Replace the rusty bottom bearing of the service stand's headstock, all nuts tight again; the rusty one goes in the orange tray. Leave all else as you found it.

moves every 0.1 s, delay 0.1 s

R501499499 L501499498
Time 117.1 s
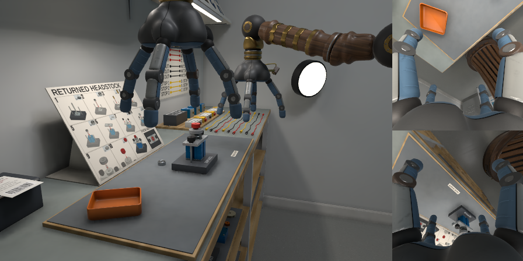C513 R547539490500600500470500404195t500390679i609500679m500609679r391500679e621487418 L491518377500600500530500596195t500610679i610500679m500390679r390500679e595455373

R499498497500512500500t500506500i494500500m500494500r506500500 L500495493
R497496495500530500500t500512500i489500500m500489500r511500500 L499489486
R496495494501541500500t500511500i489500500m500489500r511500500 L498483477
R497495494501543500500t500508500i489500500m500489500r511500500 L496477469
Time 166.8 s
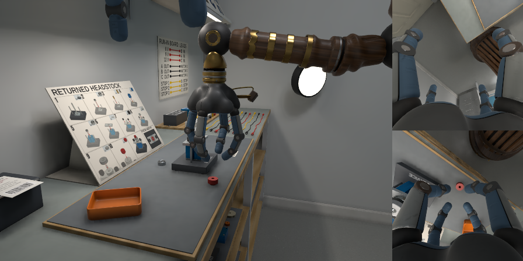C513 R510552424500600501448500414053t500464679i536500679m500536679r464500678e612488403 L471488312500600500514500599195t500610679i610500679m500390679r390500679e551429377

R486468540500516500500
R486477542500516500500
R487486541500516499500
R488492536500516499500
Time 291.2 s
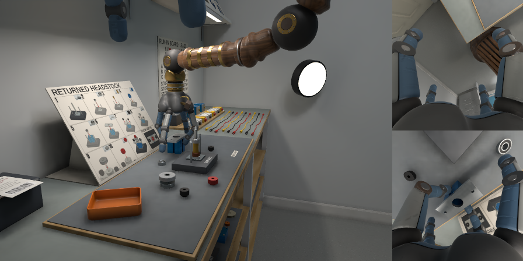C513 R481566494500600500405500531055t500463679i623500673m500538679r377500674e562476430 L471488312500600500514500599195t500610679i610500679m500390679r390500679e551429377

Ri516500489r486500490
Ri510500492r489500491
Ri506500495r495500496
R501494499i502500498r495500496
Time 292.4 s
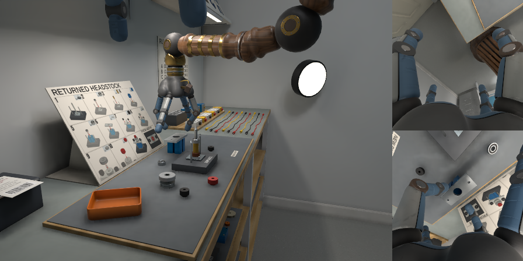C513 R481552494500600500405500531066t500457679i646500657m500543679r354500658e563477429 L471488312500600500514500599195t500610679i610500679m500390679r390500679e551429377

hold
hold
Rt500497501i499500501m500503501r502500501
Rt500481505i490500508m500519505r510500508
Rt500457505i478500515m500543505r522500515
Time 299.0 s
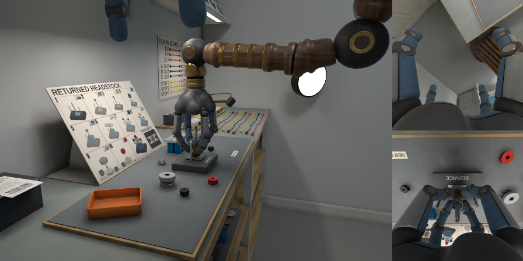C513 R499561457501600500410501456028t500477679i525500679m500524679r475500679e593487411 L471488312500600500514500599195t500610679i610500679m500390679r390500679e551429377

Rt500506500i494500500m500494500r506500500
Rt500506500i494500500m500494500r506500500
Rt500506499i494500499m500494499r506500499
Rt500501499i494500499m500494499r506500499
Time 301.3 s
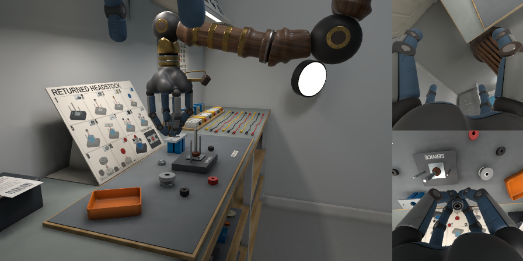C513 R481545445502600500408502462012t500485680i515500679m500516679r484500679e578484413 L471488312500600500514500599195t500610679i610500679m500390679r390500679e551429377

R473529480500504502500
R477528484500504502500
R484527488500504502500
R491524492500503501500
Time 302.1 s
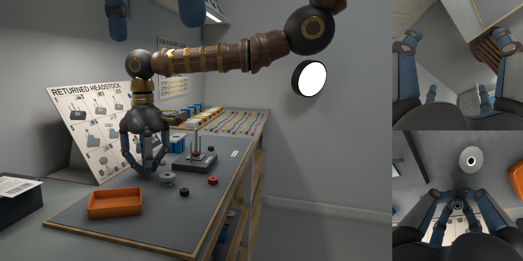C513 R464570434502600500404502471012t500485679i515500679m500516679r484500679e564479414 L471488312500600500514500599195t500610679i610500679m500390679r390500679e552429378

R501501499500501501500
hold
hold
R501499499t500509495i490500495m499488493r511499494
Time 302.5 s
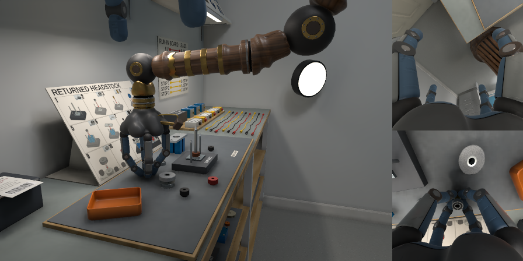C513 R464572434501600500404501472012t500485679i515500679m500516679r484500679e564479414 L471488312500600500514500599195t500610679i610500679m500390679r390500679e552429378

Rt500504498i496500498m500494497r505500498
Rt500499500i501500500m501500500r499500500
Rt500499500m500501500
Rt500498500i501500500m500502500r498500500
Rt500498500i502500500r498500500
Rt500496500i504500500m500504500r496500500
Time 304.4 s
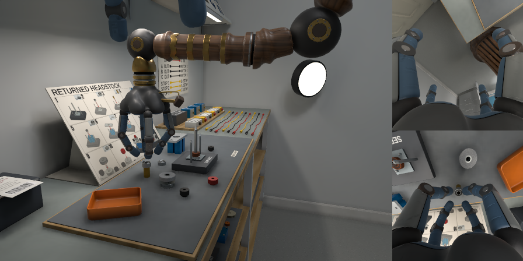C513 R465557434500600500404500472038t500471678i529500679m500529679r471500679e568481413 L471488312500600500514500599195t500610679i610500679m500390679r390500679e552429378

R536473523500505499500
R539477524500505499500
R540478524500506499500
R539480524500506499500
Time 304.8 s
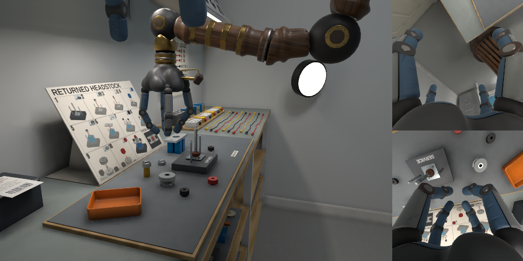C513 R478543443499600500402499480038t500471678i529500679m500529679r471500679e579484413 L471488312500600500514500599195t500610679i610500679m500390679r390500679e551429378

R536483522500505499500
R530492518500505498500
R524503514500506498500
R515509509500505499500
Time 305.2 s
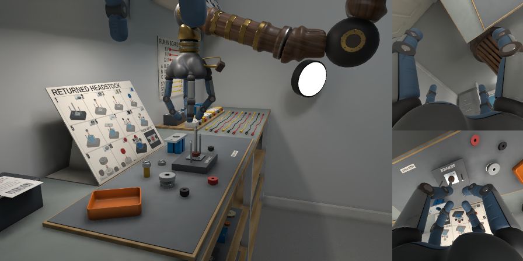C513 R495535454500600500401500489038t500471678i529500679m500529679r471500679e588486412 L471488312500600500514500599195t500610679i610500679m500390679r390500679e551429377

R507511503
R503507500
R501502499
hold
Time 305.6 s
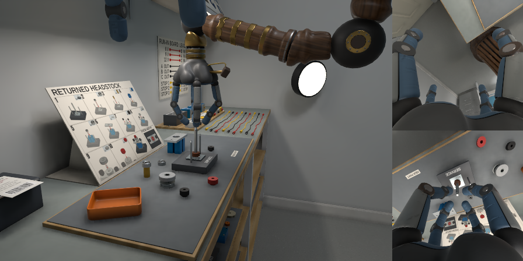C513 R499540457500600499400500493038t500471678i529500679m500529679r471500679e591487411 L471488312500600500514500599195t500610679i610500679m500390679r390500679e551429377

hold
hold
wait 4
R501509499t500501500i497500499m500497499r503500499
R501521499t500504498i493500497m500493497r507500497
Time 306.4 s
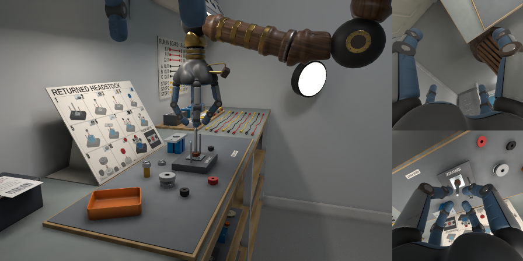C513 R499540457501600499400500493038t500471678i529500679m500529679r471500679e591487411 L471488312500600500514500599195t500610679i610500679m500390679r390500679e551429377

R502528499t500501500i498500499m500498499r502500499
R501530499t500502499i496500498m500496498r504500498
R501530499t500505498i493500497m500493497r507500497
R501527498t500506497i491500496m500491496r509500496
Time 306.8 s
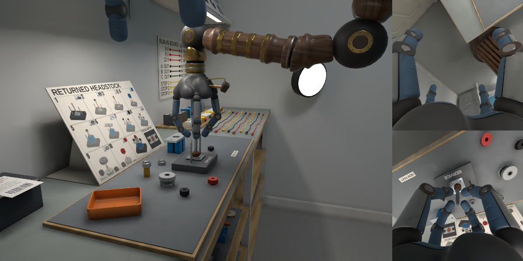C513 R499551457501600499400501493032t500473678i524500677m500525677r476500677e592487411 L471488312500600500514500599195t500610679i610500679m500390679r390500679e551429377

R501522498t500498502i505500503m500505503r495500503
R501517499t500495503
R501511499
R501507499
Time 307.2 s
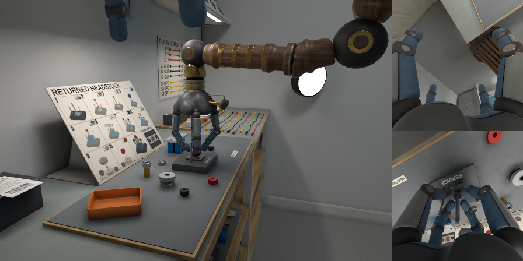C513 R499562457501600499400501493030t500474678i524500678m500524678r476500678e592487411 L471488312500600500514500599195t500610679i610500679m500390679r390500679e551429377

hold
R501500499r499500500
hold
hold
Rt500503500i497500500m500497500r503500500
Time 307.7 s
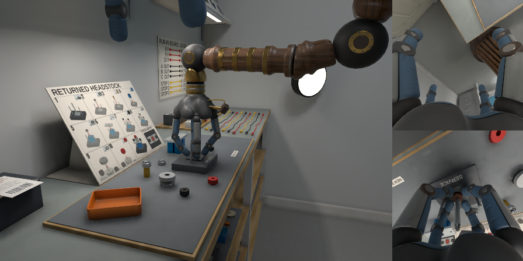C513 R499564457501600499400501493035t500473679i527500679m500527679r473500679e592487411 L471488312500600500514500599195t500610679i610500679m500390679r390500679e551429377

Rt500505500i495500500m500495500r505500500
Rt500505500i495500500m500494500r505500500
Rt500505500i494500500m500494500r505500500
Rt500505500i494500500m500494500r506500500
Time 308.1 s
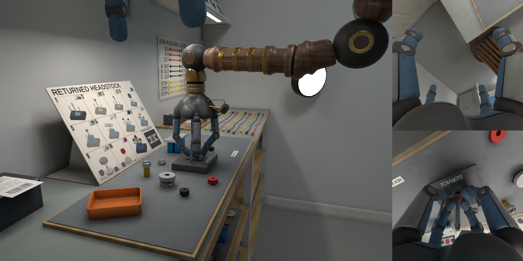C513 R499564457501600499400500493026t500477679i523500679m500523679r477500679e592487411 L471488312500600500514500599195t500610679i610500679m500390679r390500679e551429377

Rt500501500i499500500m500499500r506500500
Rt500502499i496500498m500495498r504500498
Rt500506497i491500495m500491495r507501495
Rt500508495i487500493m500487493r510501493
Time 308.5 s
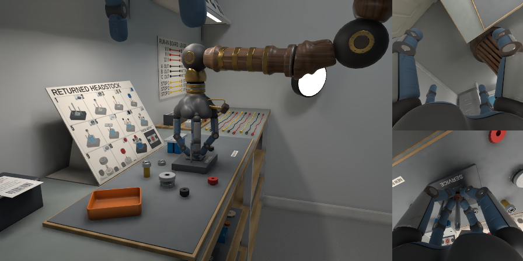C513 R499564457500600500400500493022t500479679i521500680m500521680r480500680e592487411 L471488312500600500514500599195t500610679i610500679m500390679r390500679e551429377

Rt500506497i490500495m500490495r508500496
R501497499t500506497r508500496
R501488499
R501478499
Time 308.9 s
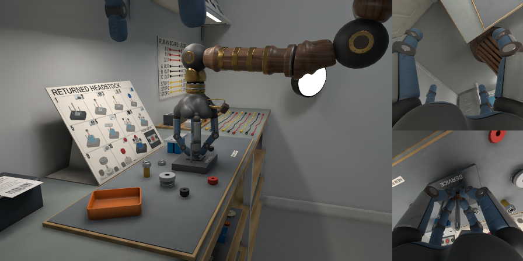C513 R499564457501600499400500493021t500479679i520500679m500520679r480500679e592487411 L471488312500600500514500599195t500610679i610500679m500390679r390500679e551429377

R501469499
R501464499i489500495m500490495r509500496
R501462499t500508496i488500494m500489494r510500495
R501462498500501499500i487500493m500487493r511500494
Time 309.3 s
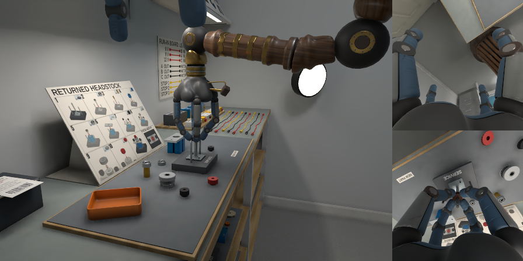C513 R499550457500600500400500493021t500479679i520500679m500520679r480500679e593487411 L471488312500600500514500599195t500610679i610500679m500390679r390500679e551429377

R500461498500502499500
R497463494500503500500
R488477481500506500500
R480494466500508499500
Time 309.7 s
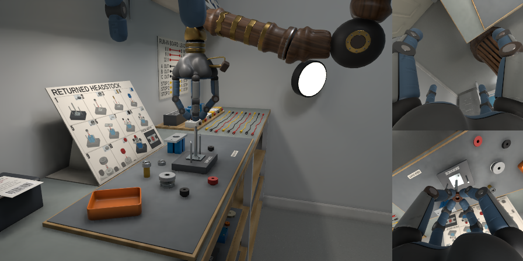C513 R498534455500600500400500497020t500480679i520500679m500519679r480500679e591487411 L471488312500600500514500599195t500610679i610500679m500390679r390500679e551429377

R476507459500509499500
R474513458500509500500
R474515458500509500500
R475515458499508501500
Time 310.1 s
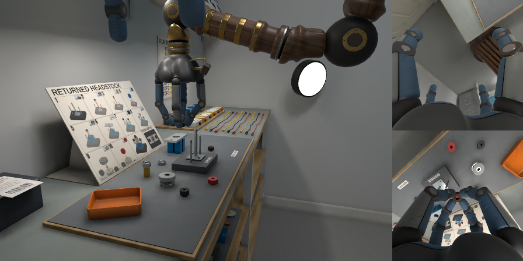C513 R487538438501600500401501511020t500480679i520500679m500519679r480500679e586486410 L471488312500600500514500599195t500610679i610500679m500390679r390500679e551429377

R475515459499508501500
R475515459500509501500
R475515458500509501500
R474515458499509501500
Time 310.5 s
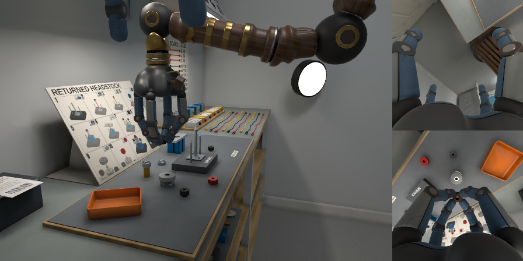C513 R477544422501600500403501523020t500480679i520500679m500519679r480500678e579485409 L471488312500600500514500599195t500610679i610500679m500390679r390500679e552429378

R474516458499509501500
R475515458500508501500
R477514461500508501500
R479512465499509502500
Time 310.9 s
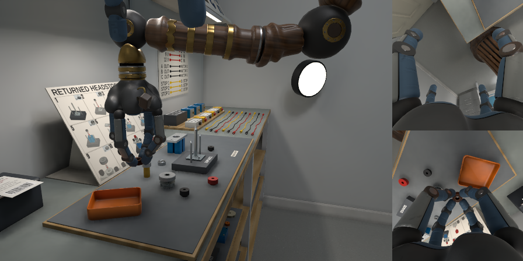C513 R463552402501600500407501537020t500480679i520500679m500519679r480500678e569481406 L471488312500600500514500599195t500610679i610500679m500390679r390500679e552429378

R482510470499509502500
R486508476500509501500
R491505483500509501500
R494503489499508501500t500509496i487501494m499488494r511499495
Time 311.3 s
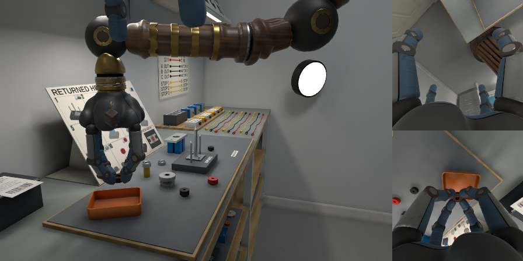C513 R456557390501600500413501550020t500480679i520500679m500519679r480500678e560478402 L471488312500600500514500599195t500610679i610500679m500390679r390500679e552429378

R498501494
hold
hold
hold
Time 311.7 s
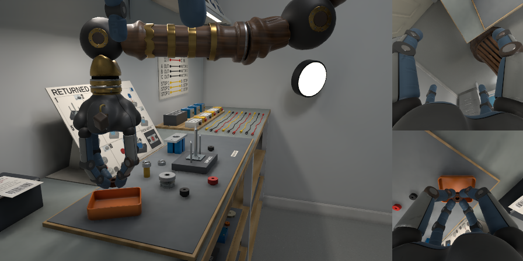C513 R455558387501600500416501555020t500480679i520500679m500519679r480499679e558477401 L471488312500600500514500599195t500610679i610500679m500390679r390500679e552429378

hold
hold
R500500500
hold
R501499500
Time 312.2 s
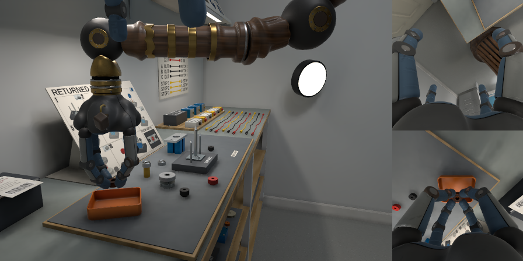C513 R454558388500600499416501555020t500480679i519500679m499519679r480499679e558477401 L471488312500600500514500599195t500610679i610500679m500390679r390500679e552429378

Rt500509495i488500493m501488494
hold
R501500499
R502507501
R502515502
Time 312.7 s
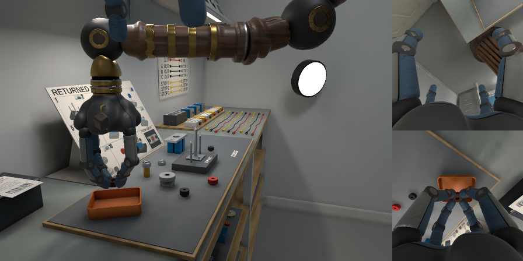C513 R455558388500600499416501555020t500480679i520500679m500520679r480499679e558477401 L471488312500600500514500599195t500610679i610500679m500390679r390500679e552429378

R502519502
R501519501
R502516500
R502512499
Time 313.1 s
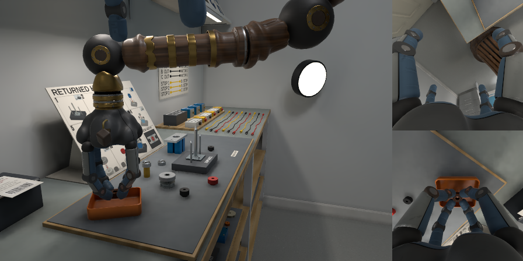C513 R455567389501600499416501555020t500480679i520500679m500520679r480499679e557476401 L471488312500600500514500599195t500610679i610500679m500390679r390500679e552429378

R501509499
R501506499
Rr511501494
hold
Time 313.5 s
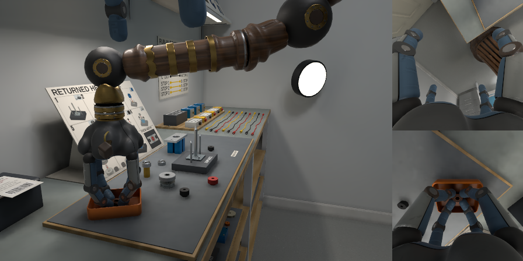C513 R455571389501600499416501555020t500480679i520500679m500520679r480499679e556476401 L471488312500600500514500599195t500610679i610500679m500390679r390500679e552429378

hold
Rt500506497i491500496m501491496r508500496
Rt500502499i497500499m500497499r503500499
Rt500499500i501500500m499500500r499500500
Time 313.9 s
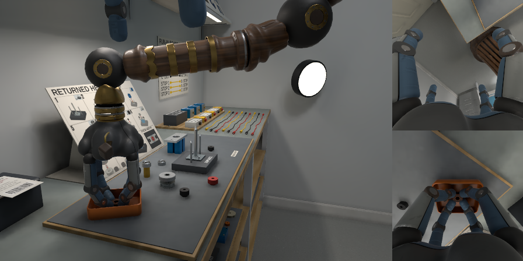C513 R455571389500600499416501555020t500480679i520500679m500520679r480500679e556476401 L471488312500600500514500599195t500610679i610500679m500390679r390500679e552429378

Rt500499500m500501500r499500500
Rt500498499i501500499m500502499r498500499
Rt500498499i502500499m500502499r498500499
Rt500496500i504500500m500504500r496500500
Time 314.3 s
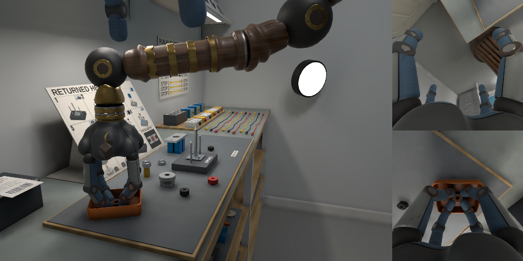C513 R455571389500600499416501555024t500478679i522500679m500522680r478500679e556476401 L471488312500600500514500599195t500610679i610500679m500390679r390500679e552429378

Rt500497500i504500500m500504500
R501497499
R501488499i501500500
R501477501500501500500
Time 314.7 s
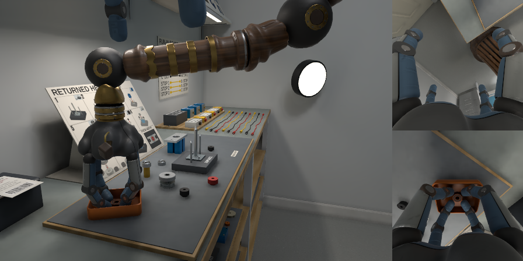C513 R455571389500600499416501555032t500474678i526500679m500525679r475500679e556476401 L471488312500600500514500599195t500610679i610500679m500390679r390500679e552429378

R502467507500503500500
R505463515500505500500
R509476531500506500500
R511492546501508499500
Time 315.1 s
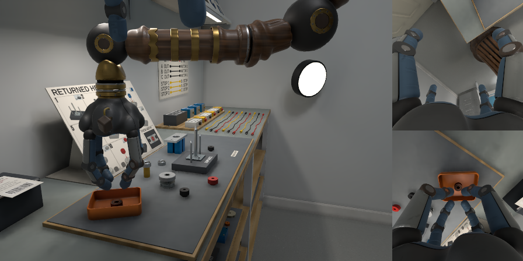C513 R456558392500600499419500558032t500474678i526500679m500526679r474500679e560478402 L471488312500600500514500599195t500610679i610500679m500390679r390500679e552429378

R513500552501508499500
R513501553500508500500
R514502552500508500500
R514502551501508499500
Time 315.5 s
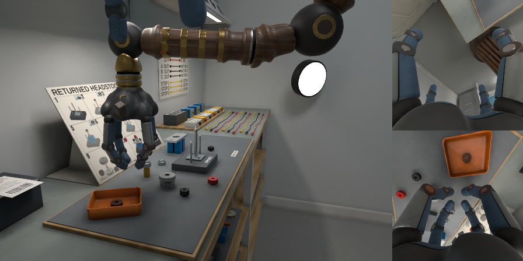C513 R461556414500600499426500567032t500474678i526500679m500526679r474500679e565480407 L471488312500600500514500599195t500610679i610500679m500390679r390500679e552429378

R513501551501508499500
R513501551501508500500
R513501548501508500500
R512501544501508500500
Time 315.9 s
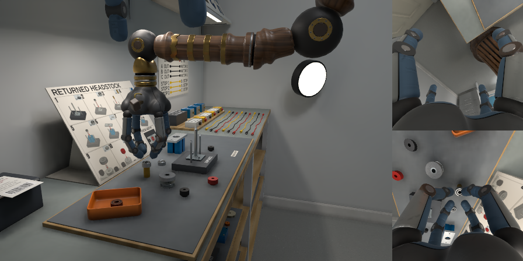C513 R466558437500600499435501576032t500474678i526500679m500526679r474500679e568481412 L471488312500600500514500599195t500610679i610500679m500390679r390500679e552429378

R510501537501508500500
R508501530501508500500
R505501521501508500500
R504500513500507500500
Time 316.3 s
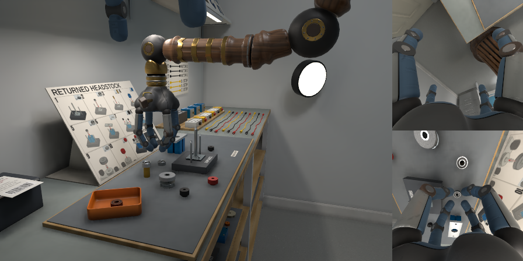C513 R470559453500600499443501582032t500474678i526500679m500526679r474500679e567480416 L471488312500600500514500599195t500610679i610500679m500390679r390500679e551429377

R503499505500504500500
R502499501501502500500
R501499499
hold
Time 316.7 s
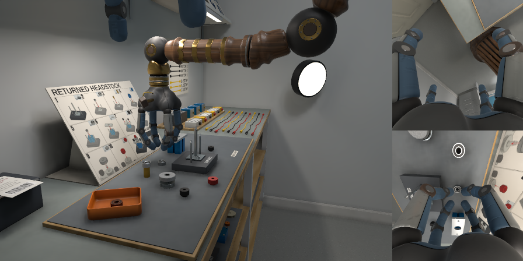C513 R471559458500600499451501587032t500474678i526500679m500526679r474500679e567480417 L471488312500600500514500599195t500610679i610500679m500390679r390500679e551429377

hold
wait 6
R501498498
hold
hold
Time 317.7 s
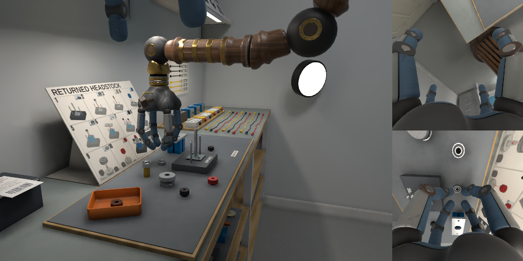C513 R471559458500600500451500587032t500474678i526500679m500526679r474500679e567480417 L471488312500600500514500599195t500610679i610500679m500390679r390500679e551429377

hold
R501508500t500499501i501500500m500501500r498500500
R502516500
R502520500t500499500r499500500
R502519500i501500500
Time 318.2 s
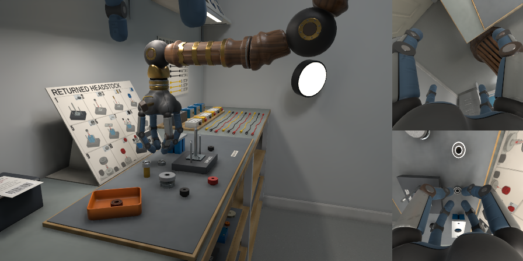C513 R471563458501600500451501587034t500473679i526500679m500527679r473500679e567480417 L471488312500600500514500599195t500610679i610500679m500390679r390500679e551429377

R501517500
R501513499
R501509498
R501505499
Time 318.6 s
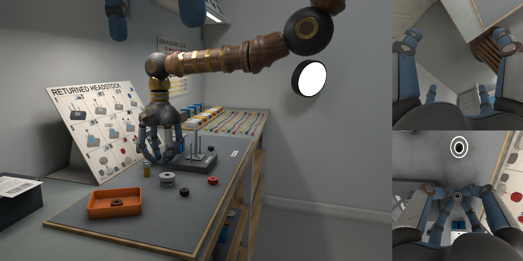C513 R472571459501600499451501587034t500473679i527500679m500527679r473500679e565480418 L471488312500600500514500599195t500610679i610500679m500390679r390500679e551429377

R501502499
hold
hold
R501499499t500504500i495500500m500495500r505500500
hold
